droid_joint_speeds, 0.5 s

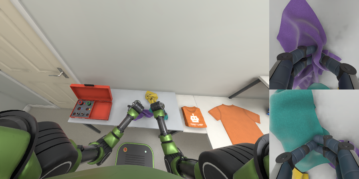R joints -14 -6 103 -35 -77 -118, 463 -186 30, 0 0 -100, -71 71 0, 0, tips 0 -3 143, 12 7 145, -12 6 145. L joints -35 -1 100 -26 -68 -137, 460 12 41, 0 0 -100, 100 8 0, 0, tips 0 8 143, 12 -4 145, -12 -2 144. Torso joints 685. Base. Camera 106 6 881, 59 5 -81, 8 -100 0

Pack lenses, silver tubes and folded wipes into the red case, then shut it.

[0.00, 0.00, -0.07, -0.01, 0.06, 0.04, 1.00, 0.000, -0.006, 0.004, 0.000, 0.003, 0.002, 0.000, 0.004, 0.001, 0.00, 0.00, 0.00, 0.00, 0.00, 0.00, 1.00, 0.000, 0.000, 0.000, 0.000, 0.000, 0.000, 0.000, 0.000, 0.000, 0.000, 0.000, 0.000, 0.000]
